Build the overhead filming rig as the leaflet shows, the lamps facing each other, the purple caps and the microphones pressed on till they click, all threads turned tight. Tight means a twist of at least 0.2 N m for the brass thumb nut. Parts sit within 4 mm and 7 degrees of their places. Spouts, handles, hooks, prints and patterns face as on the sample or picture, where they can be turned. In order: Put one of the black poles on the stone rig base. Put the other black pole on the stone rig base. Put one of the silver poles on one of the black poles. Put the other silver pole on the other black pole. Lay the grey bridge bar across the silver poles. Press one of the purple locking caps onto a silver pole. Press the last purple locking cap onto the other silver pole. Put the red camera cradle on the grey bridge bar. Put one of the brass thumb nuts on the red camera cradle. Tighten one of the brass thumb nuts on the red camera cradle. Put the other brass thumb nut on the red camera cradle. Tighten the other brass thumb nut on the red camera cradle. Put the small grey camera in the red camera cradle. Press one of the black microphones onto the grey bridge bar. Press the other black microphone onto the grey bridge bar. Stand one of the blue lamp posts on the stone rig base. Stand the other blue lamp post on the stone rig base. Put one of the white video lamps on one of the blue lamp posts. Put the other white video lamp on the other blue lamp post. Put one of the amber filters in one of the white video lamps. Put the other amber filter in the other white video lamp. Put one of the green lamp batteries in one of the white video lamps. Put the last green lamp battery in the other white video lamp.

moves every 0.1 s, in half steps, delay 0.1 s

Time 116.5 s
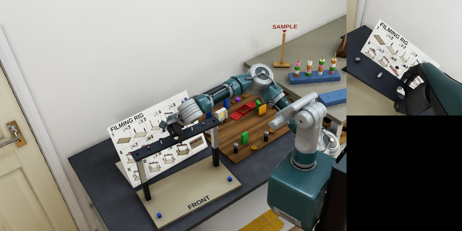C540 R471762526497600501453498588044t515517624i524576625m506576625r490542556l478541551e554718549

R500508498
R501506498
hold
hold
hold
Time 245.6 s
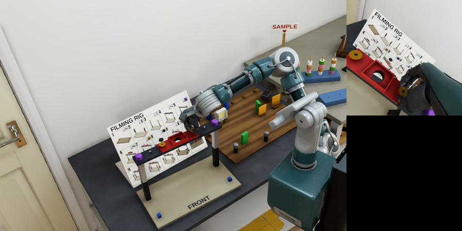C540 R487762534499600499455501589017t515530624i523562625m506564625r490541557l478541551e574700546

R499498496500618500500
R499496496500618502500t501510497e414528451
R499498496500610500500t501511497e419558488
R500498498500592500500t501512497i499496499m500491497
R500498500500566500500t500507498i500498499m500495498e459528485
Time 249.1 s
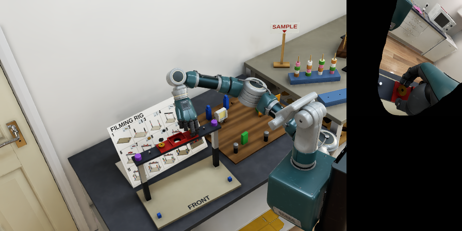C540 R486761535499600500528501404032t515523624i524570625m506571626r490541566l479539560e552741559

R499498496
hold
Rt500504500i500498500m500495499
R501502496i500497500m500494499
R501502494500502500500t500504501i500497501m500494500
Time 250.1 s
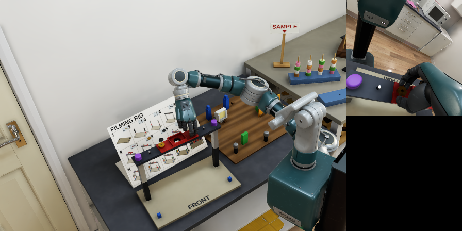C540 R486762535500600501513501401021t514529625i524565625m506564625r490541566l479539560e555740561

R503500497500612500500t502511497i499496498m499493497l501501497
R503498495500620500500t502512497i499495498m499492497r500500497l501501497
R501498496500620502500t502513497i499494499r500500497e596462524
R501498496500616502500t502515496i499494499m500491497l500500498
R501498496500614502500r500500497l500500498e568424490
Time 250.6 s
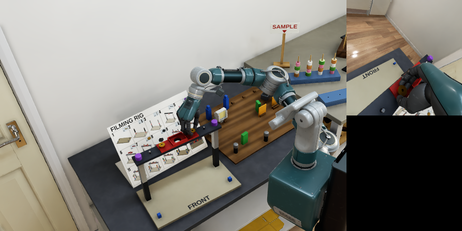C540 R487762535501600501428501430018t514531624i523564625m506564625r490541562l479540555e577736572

R501498496500610502500l500500498
R501498496500606502500t502513496m500492497r500501497l500501498e524412461
R499500496500604502500
R499498496500608502500
R499498496502612500500t502512496i500495498m499493497r499501498l500501498e459422430
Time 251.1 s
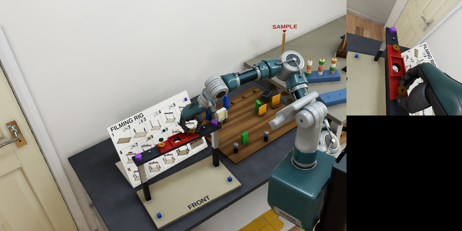C540 R487762534500600499401500516018t515531624i523564625m507564625r490541558l479541552e587716565

R499498496502616500500
R497498497502618500500e427440410
R497498497502620500500t502514496i499494499m500492497r500501499
R500496498502620500500e413472412
R499498496500620500500t502515495i499493498m500491496
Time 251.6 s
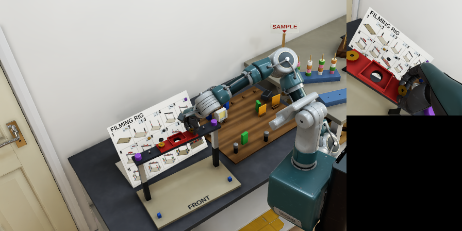C540 R487762534499600499460500592018t515531624i524564625m506563625r490542556l478542551e573700545

R500498498500620500500
R497498497500618500500
R499496496500606498500e422554484
R501496496500588498500t502514496i499494498m499492497
R502498500500556498500t501506499i499497500m500496499e465526490
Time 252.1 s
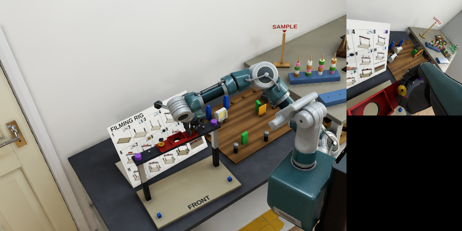C540 R486762534498600500556501583018t515531624i524564625m507563625r490543556l478542551e553704532

R501494498t500499500i500501500m500501500
R503494495500498500500t500499500
R501498498500484500500t500499500i500502500m500502500e505508513
R502500500500462500500t500498500i500502500m500502500
R501500498500438500500t500497500i500504500m500504500e533484519
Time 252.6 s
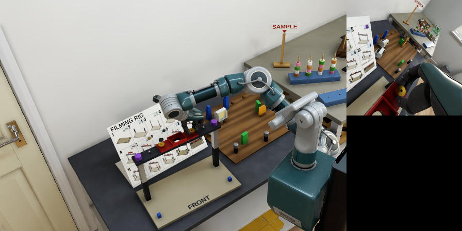C540 R486761534499600500571501570022t515528624i524566625m507565625r490543556l478542551e549707531

R503498497500414500500t500496500i500502500
R503498495500396500500i500502500m500503500r500499502l500499501e565474540
R501500498500386500500i500501500m500502500r500498506l501498505
R501500498500382500500r500499504l500498504
R502502500500382500500i500501500m500501500r500498504l501499506
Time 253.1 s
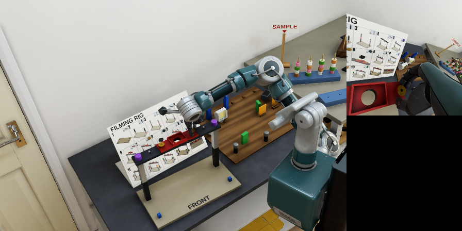C540 R486761534499600500504500600030t515524624i524569625m507569625r490541558l478541552e562702540

R502500500500384500500r500499505
R503500497500384500500l501500504
R501500498500384500500r500501503l500500502e570564578
R501500498498386500500r500500502
R500500498498390500500r500500501
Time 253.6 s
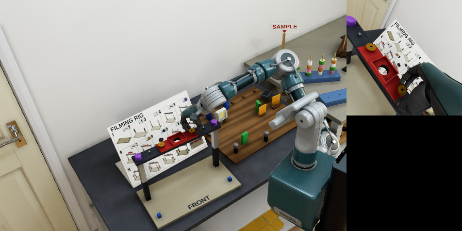C540 R487761534500600500417500556031t515524624i524570625m507570625r490540565l479539559e581712561

R500500500498394500500e523566544
R498500500500396500500
R500500498500396500500
R500502498500394498500e459568516
R498500499500390498500
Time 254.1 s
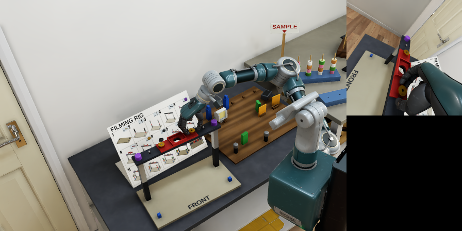C540 R487761535500600501405500468031t515524624i524570625m507570625r490540566l478539559e585729571

R498498499500386500500
R499500496500382500500e408536475
R500500498500382500500
R499500496500386500500e399506446
R499502496502402500500
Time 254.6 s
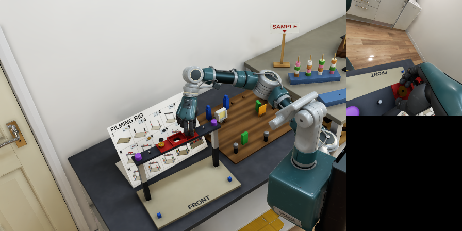C540 R487761535500600500474500403031t515524624i524570625m507570625r490540566l478539559e565740567

R499498496502424500500
R501498498502458500500
R501500498501484498500
hold
R501500496502500500500
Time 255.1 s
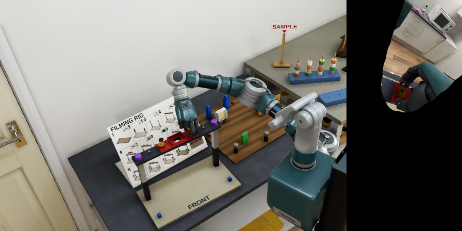C540 R487762535499600500528500404031t515524624i524570625m507570625r490540566l478539559e551741558

hold
hold
R500498498m500499500
R498500499t500504500i500496500m500495500
R498502499
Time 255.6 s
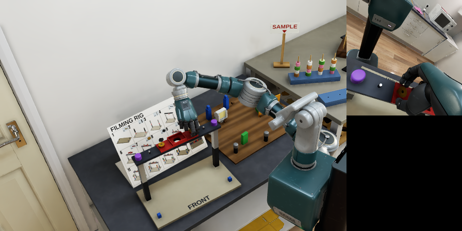C540 R487762535500600500528501404031t515524624i524570625m507570625r490540566l478539559e551740558

R498502499500506500500t500504500i500496500m500495500
R500500498500518500500t500504500i500496500m500496500
R501500498500540500500t501501500i499500500m500499500e535500527
R503500497500564502500t501507498i499497499m500496498r500500499l500500499
R503500497500590502500t502512496i499495498m499494497r500500497l501500497
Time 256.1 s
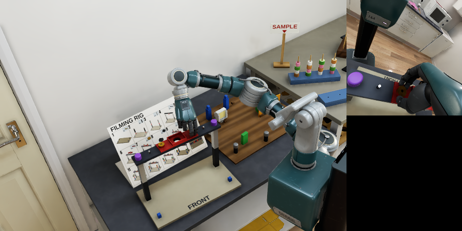C540 R486762535500600500516501401021t515529624i524565625m507564626r490540566l478539559e554741560

R503500497500608500500t502516495i499492498m499492497e596492551
R503498495500618500500t502514496r500500497
R503498495500620502500r500500497l500500498
R503498493500618502500l500500498e585450513
R503498493500616502500r500500497l500501498e570428494
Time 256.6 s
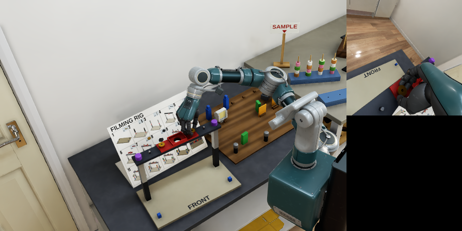C540 R487762535500600501433501426017t514531623i523564625m506563625r490540562l479540556e576737571

R501498494500610502500e552416477
R501498496500606502500r500501497l500501498
R501498496500606502500e508416455
R499500496500608500500
R499498494500610500500r500501499l500501498e463420433
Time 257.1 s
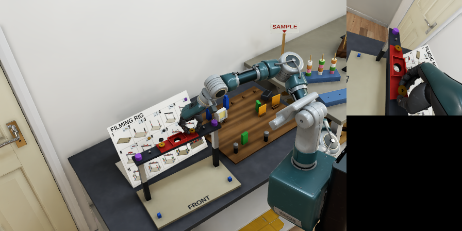C540 R487762535500600500401500511017t514531623i523564625m506563625r490540558l479541553e587718566

R499498496500614500500
R499498496502618500500e432436413
R499498496502620500500r499501499
R499498496502620500500e413466412
R499498496502620500500
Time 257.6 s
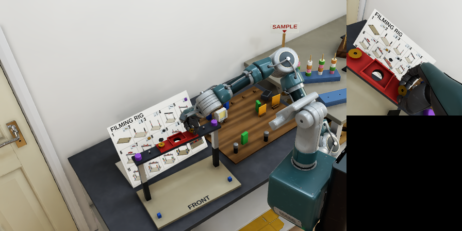C540 R487762534499600499454501589017t514531623i523564625m506563625r490542557l478542551e574701547

R499498496501620498500
R499498496500620498500t502515496i499492498m500492497r500501499
R499498496500610500500e422548475
R499498496500592500500
R501498498500566498500t501508498i499495499m500496499
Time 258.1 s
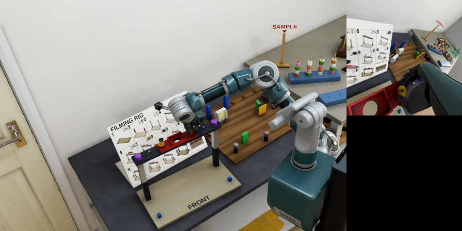C540 R486762534498600500552501586017t514531624i524564625m506563625r490543556l478542551e553703532

R501496498500534500500t500501500i500499500m500499500
R503496497500506500500t500499500i500501500m500501500
R503496497500488500500t500499500i500502500m500501500
R501498498500470500500t500498499i500502499m500502499e511504520
R500500498500444500500t500498500i500503500m500503500e526486516
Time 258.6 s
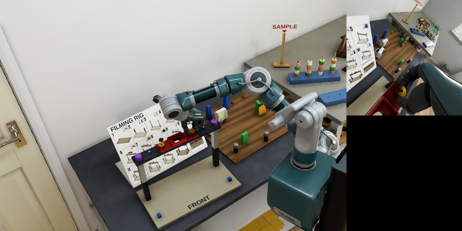C540 R486762534499600500572501569021t514529624i524565625m506564625r490543556l478542551e549707531

R501500498500420500500t500496500i500504500m500504500e545472518
R503498497500400500500t501497500i500503500m500504500r500499501l500500501
R503498497500388500500t501497500r500500503l500498504
R502500500500384500500m500502500r500499504l500499503
R501500498500384500500r500498507l501498505
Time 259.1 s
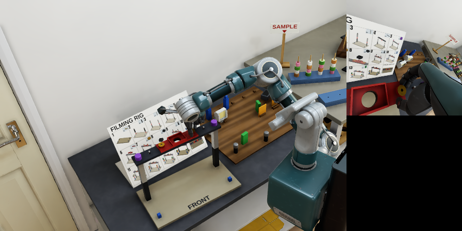C540 R486762534499600499510501599029t514525624i524570625m506569625r490542557l478541552e561703540

R503500497500384500500r500499504l501500503
R503500497500384500500r500500504l500500503e579544582
R502500500500382500500r500500502l500500502
R500500498500384500500r500500502e560568572
R500502500500390500500r500500502
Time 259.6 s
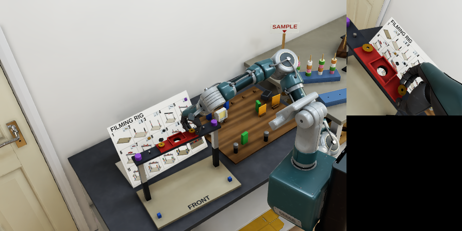C540 R487761534500600500421500561031t515524624i524570625m506570625r490541564l478540557e580711559

R500502498498394500500r500500502l501500501
R500500498498394500500e497602548
R498500499500392500500e470612538
R500502500500388498500l500499501
R500502498500384498500
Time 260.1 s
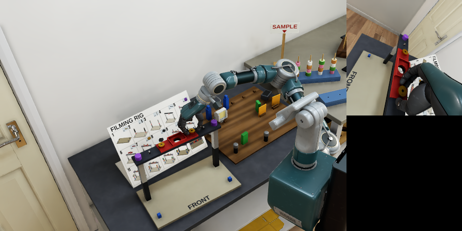C540 R487761535500600501404500472031t515524624i524570625m506570625r490541566l479540559e583733572

R500500498500382500500
R498500499500382500500e411528470
R498500499500382500500e407504456
R499498496500384500500
R499498496502400500500e414488442
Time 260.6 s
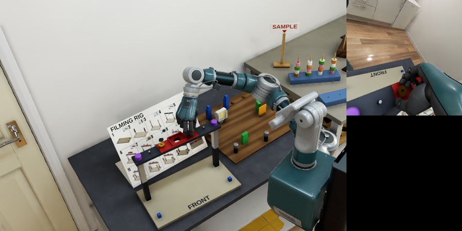C540 R487762535500600500472500404031t515524624i524570625m506570625r490541566l478539560e564744568

R499500496502422500500e437476449
R501498498502454500500
hold
hold
hold
